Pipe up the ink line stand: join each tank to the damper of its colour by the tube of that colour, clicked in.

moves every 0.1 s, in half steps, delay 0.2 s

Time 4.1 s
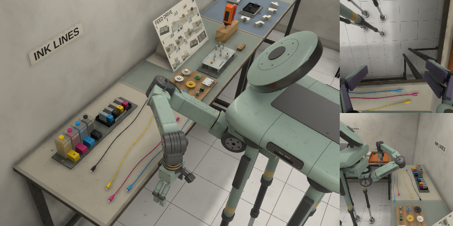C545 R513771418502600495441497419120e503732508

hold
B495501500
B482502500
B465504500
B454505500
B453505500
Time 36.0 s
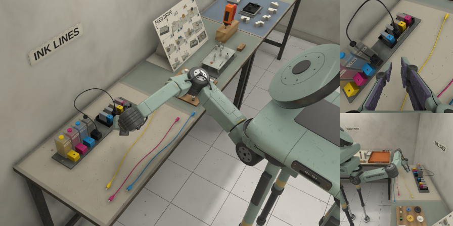C545 R462775494476581553597522510021e539734525

R488504399454524494500e468506465
R488508401454524494500e467528474
R486514405454524494500e471530479
R487518407453524495500e481518485
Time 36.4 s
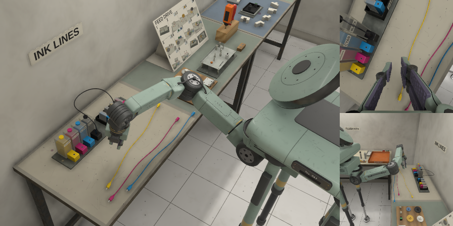C545 R459774473488596526598516485021e531734517

R488524413459520497500
R489530423466518497500
R491536444478510497500
R495534468
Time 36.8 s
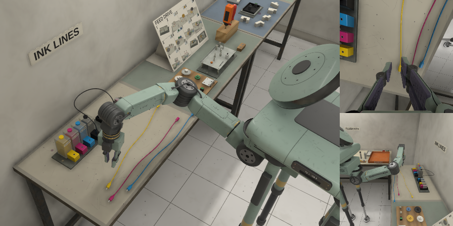C545 R457778453494600496594504466021e526739513

R499522487
R499508497499500502500
hold
hold
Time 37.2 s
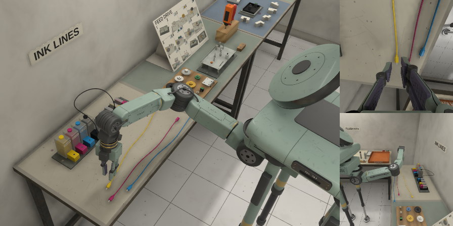C545 R455784445495599487592500461021e524744512

R500522500
R503544499
R502560501
R502558501
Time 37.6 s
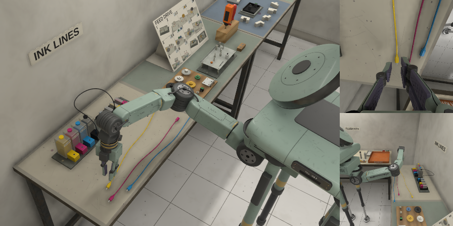C545 R455785445494599486592500461021e524745513

R502544501
R502528501
R500510500
hold
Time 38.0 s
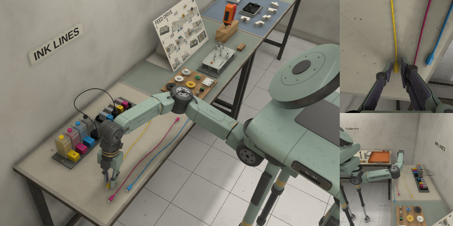C545 R456797445495599486592500461021e524750515

R500502500500500500479
hold
hold
hold
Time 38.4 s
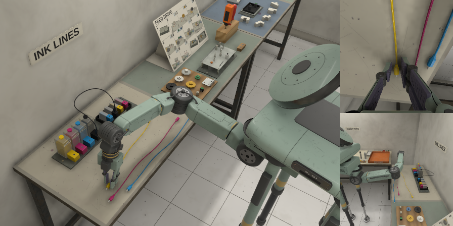C545 R456798445495599486592500461020e524751515

hold
hold
hold
hold
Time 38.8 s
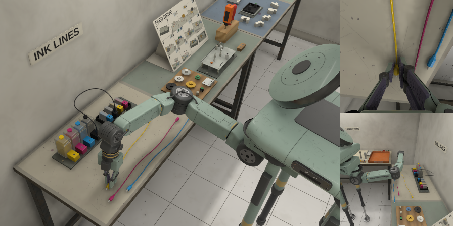C545 R456798445495599486592500461011e524751515

hold
hold
R497480501502498501500
R495458504504496501500
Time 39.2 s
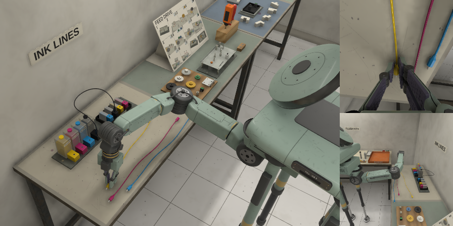C545 R456798445495599486592500461011e524751515

R489442509517490504500
R481440514528482509500
R476448518537476513500
R475458520540474512500
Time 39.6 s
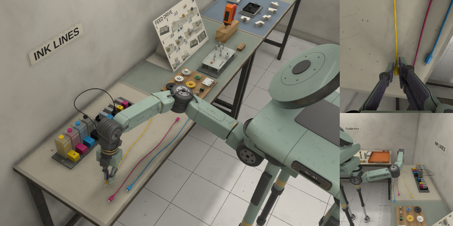C545 R455791446494599491593502464011e524746513

R473466523542472513500
R472472525542472513500
R469476525543472514500
R467478524542472513500
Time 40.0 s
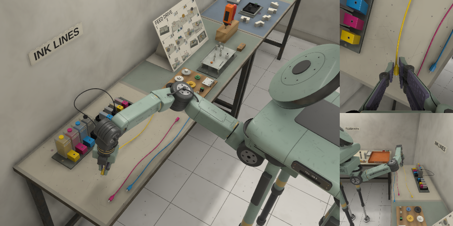C545 R450782450485598516597517485011e522736504

R466482526542472513500
R466486526542472513500
R466490526542472513500
R465492525542472513500e498502496
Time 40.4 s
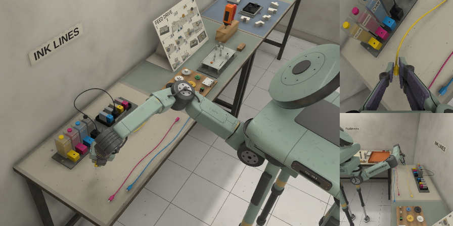C545 R443777456471587540596527512011e522729498

R465494525542472513500e494516506
R466498526542472513500e497512508
R467500524541472515500e498516513
R470502521541472515500e500516514
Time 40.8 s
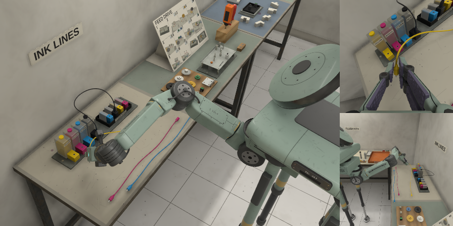C545 R436776461454569556588528539011e521729497

R470506521542472513500e499516516
R471506519542472513500e500520519
R473508518540472512500e501518520
R475512517540472512500e505506515
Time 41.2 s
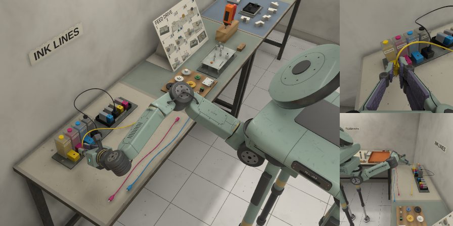C545 R429776466436546562575520563011e521732499

R473512516537474513500
R474516514531478511500
R477524513520486506500
R481526514
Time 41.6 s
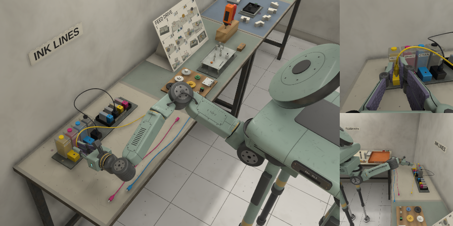C545 R423778469421522558560506580011e522734502

R489516509
hold
hold
hold
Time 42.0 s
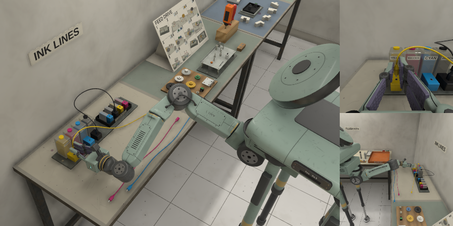C545 R419782472418515555555500583011e521736503

hold
R498506499501500498500
R498512499503500499500
R497514501
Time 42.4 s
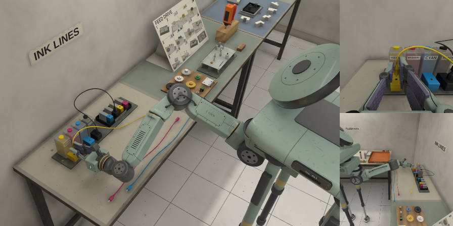C545 R419782472418515555555500583011e521736503

R498512503
R498512503
R499514502
R500514500
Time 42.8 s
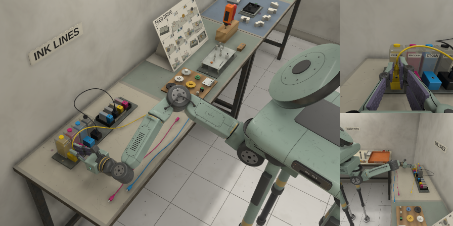C545 R419785472418515555555499583011e520738503

R500518500499500497500
R500524500
R498528499497500493500
R497532501496500492500
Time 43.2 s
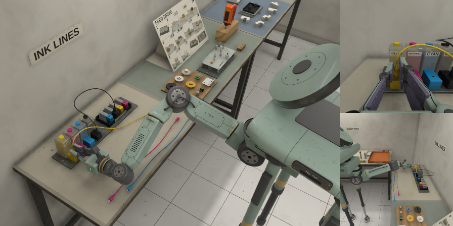C545 R419786472418514555555499583011e520739503

R497538501
R497542501494498491500
R497548501
hold
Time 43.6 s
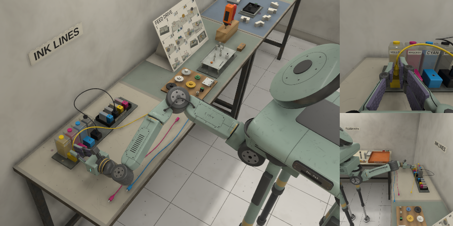C545 R419787472418514555556499583011e519740503

R497538501
R497530501
R497520501497500493500e501496498
R498508499498500496500e502490497
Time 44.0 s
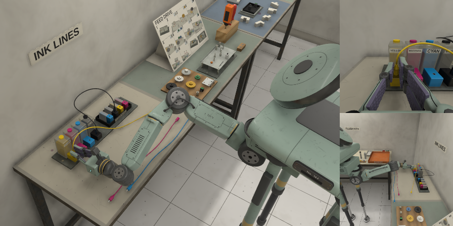C545 R419788472418514555555499583011e519741503

R498498499499500497500
R500496500
hold
R500496500
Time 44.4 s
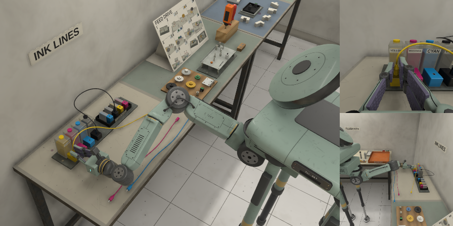C545 R419788472418515555555499583011e520739502

hold
R500496500501500503510
R500498500
R502500497500500500500
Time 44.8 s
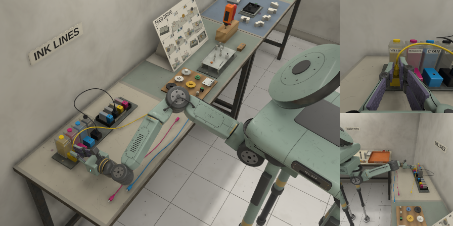C545 R419788472418516555555498583011e520739502

R520500487499498497500
R539492478500496493500
R548484481500488481500
R548482493501482465500e546456547
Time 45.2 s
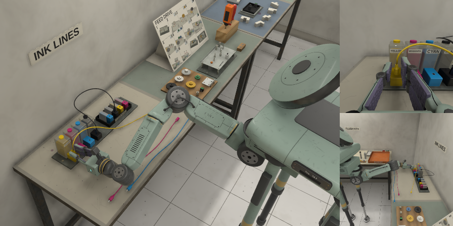C545 R420787471418515554555499584021e520739503

R546484506503476456500e556472571
R545484515502472453500e564492585
R545482530502472453500e567506587
R548480539502472453500e570520587
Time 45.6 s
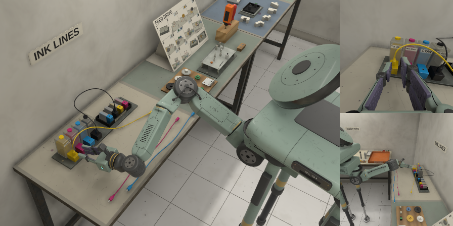C545 R430784469417532545543487589021e528732511

R554480552501472451500e568536583
R559482563501472451500e569536574
R563484575500472452500e575514561
R566486585502472453500e578496549
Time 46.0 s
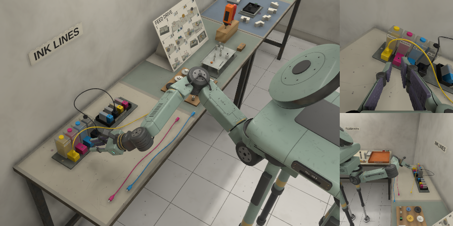C545 R440780476425559530518476595021e542735529

R573486596501472451500e577494543
R575490600501472451500
R580494608501472451500
R580498611501472451500
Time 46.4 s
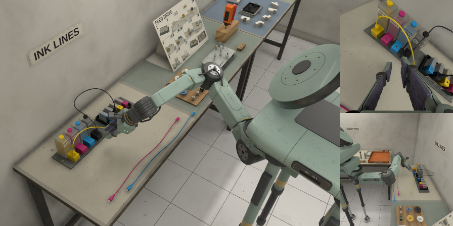C545 R454777493444581517491473596021e558736540

R581500613501472451500
R580504611501472451500
R580510611503472449500
R575516607501474451500
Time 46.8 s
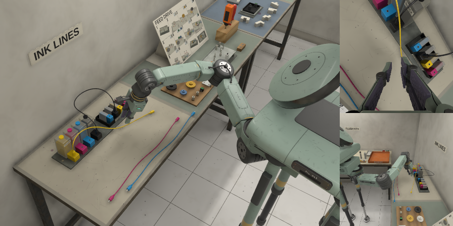C545 R470776515471595510463480591021e569736545

R568524600503476456500
R562528591503480463500
R545532563503488478500
R528532538
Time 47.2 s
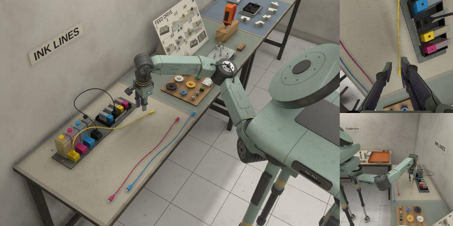C545 R486778537502600508442494581021e572736546

R512522518
hold
hold
hold
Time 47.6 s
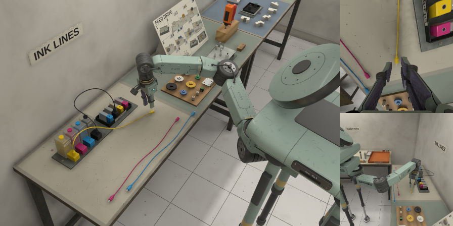C545 R493784546511599509438500578021e575738548

R500522500
R502544501500502500500
R502560501
R501558503
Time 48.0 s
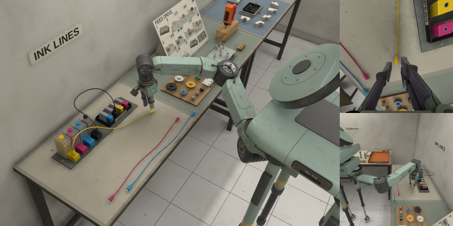C545 R493787546511599509438499578021e575739548

R500544500
R500528500
R500512500
hold
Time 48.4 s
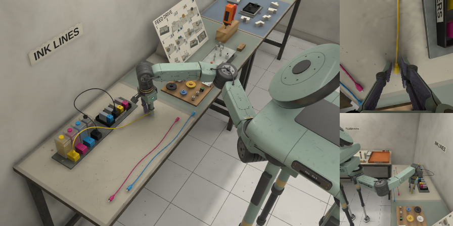C545 R493797546511599509438500579021e576744549

hold
R500502500498500499479
hold
hold
hold
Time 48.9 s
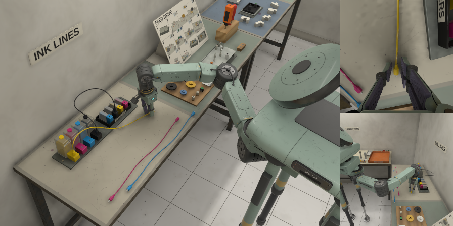C545 R493798546511599509439499579021e576745550

hold
hold
hold
hold
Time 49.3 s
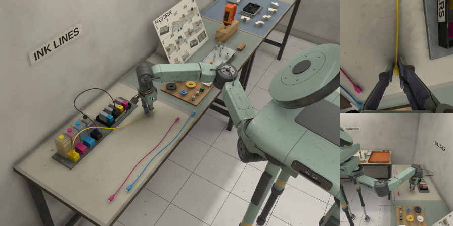C545 R493798546511599509439500579012e576745550

hold
hold
R498478499
R494450498
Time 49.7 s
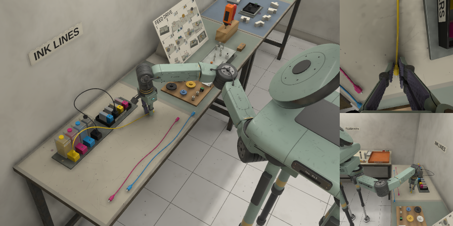C545 R493798546511599509439500579011e576745550

R488414497502502504500
R483390496502502508500
R479374496502506523500
R476370493501508534500
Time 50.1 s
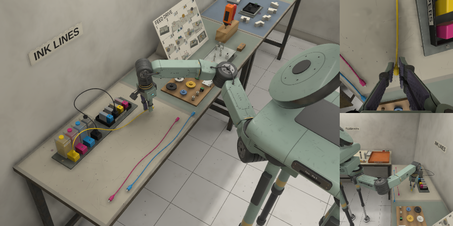C545 R491789546510599509439499579011e574740548

R474374492502512544500
R469382492500516550500
R469400492499518552500
R469408492497520551500e538504508
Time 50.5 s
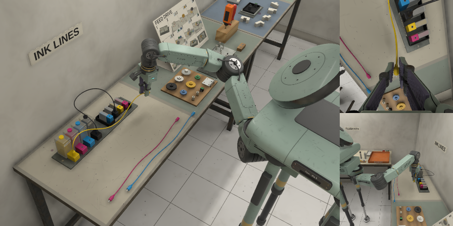C545 R487762544489599510445485582011e579730545

R469420489496522550500e527524513
R469432489494524549500e524526514
R471448490494526549500
R475458491494528546500
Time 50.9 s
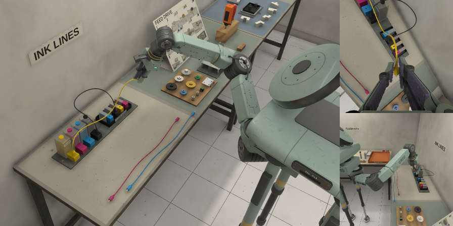C545 R480743542456589513466470589011e586730547

R475470491495532544500
R474480492496534543500
R476490493497534541500
R478498493495536540500
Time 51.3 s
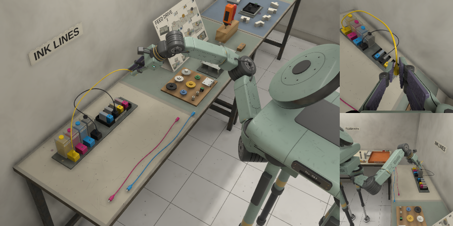C545 R475733540433571522496467594011e592733548

R483508493495538540500
R483514493496538538500e489508502
R483520496499538538500e474510502
R483526496499540538500
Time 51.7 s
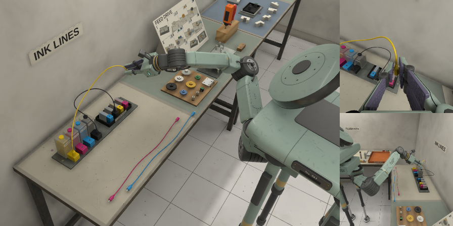C545 R470732539423551539529473592011e595733549

R485532497499542538500
R487538498500542536500
R486558500503540535500
R483580501503536531500e420516488
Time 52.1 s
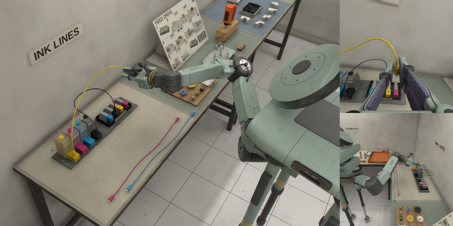C545 R467738538426531560558486580011e588735549

R483604501501524520500e433528492
R482620502e452542500
R484622506499502502500e470536502
R486612510e476506493
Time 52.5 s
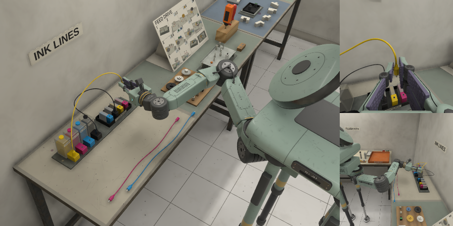C545 R463753538438515577578499563011e572739547

R491584511e483498493
R493550507e489506498
R497524505
R498508503
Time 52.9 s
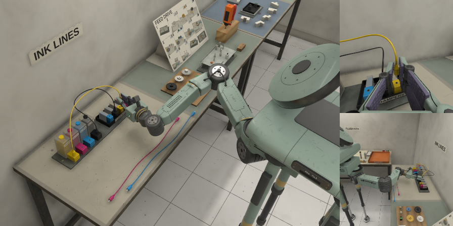C545 R460776540438514578578500562011e567743546

hold
hold
hold
R500506500499500502500
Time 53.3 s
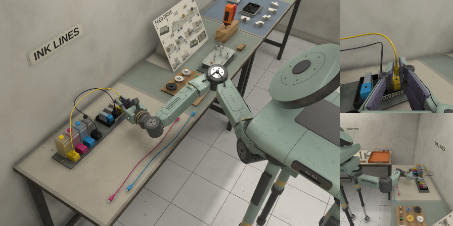C545 R460779541438515577578500562011e566744547

R501512503
R499514504499500502500e498500499
R498512503e498490496
R497512501e495492497
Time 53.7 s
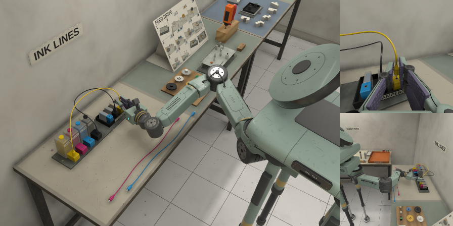C545 R460780541438514577578501562011e566745547

R499514502e495494497
R499514502e495494497
R500518500498500499500e497498498
R500522500e497504501
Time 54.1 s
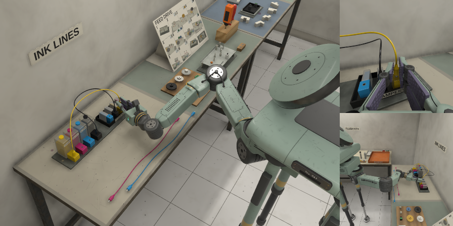C545 R460782541438514577578501562011e565744546

R500526500496500495500
R499532502494500494500
R499536502493500493500
R499540502491500492500
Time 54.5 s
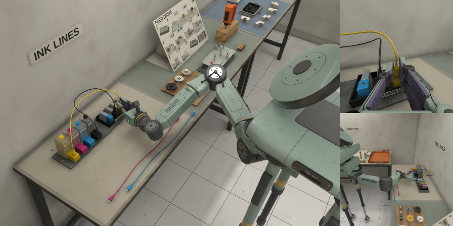C545 R460783541438513578578501562011e564744546

R499538502
R499540502491498492500
R499538502491498492500
R499530502493498493500
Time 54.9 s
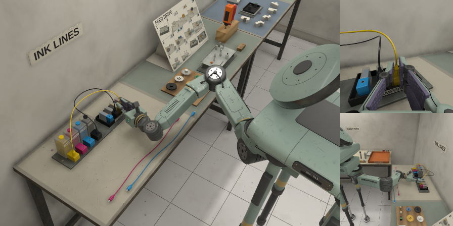C545 R460785541439513578579501562011e564745546

R500520500494500494500
R500508500496500495500
R500498500498498499500
R500496500
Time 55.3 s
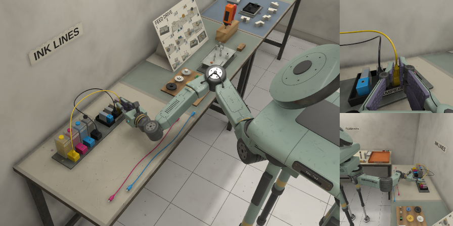C545 R460785541438513578578501562011e564745546

hold
R500496500500500500500
hold
R500496500500500500510
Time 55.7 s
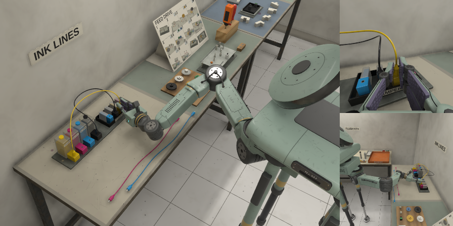C545 R460785541438515577578501563011e565744546

R500498500e498490496
R502500497
R515500481500502500500
R526492464498506499500
R529484452493520500500e462494482
